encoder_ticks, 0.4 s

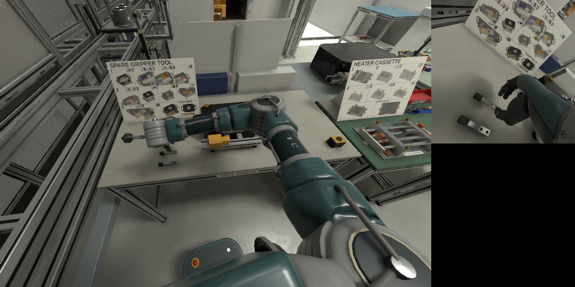R joints 80 18 -95 100 41 -86 96, 552 58 911, 1 1 -100, 99 -16 1, 27, tips 15 26 124, 24 68 126, 6 68 125, -10 40 66, -21 40 60. Torso joints 707. Base. Head -17 52. Camera 126 -24 1422, 59 -18 -79, -29 -96 0
2954,2258,962,3190,2514,1075,3145,27,15,26,124,24,68,126,6,68,125,-10,40,66,-21,40,60,707,0,0,2048,1856,2640

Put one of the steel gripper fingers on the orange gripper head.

2948,2257,960,3187,2506,1079,3147,27,15,26,124,23,68,125,6,68,125,-10,40,65,-21,40,59,707,0,0,2048,1856,2640
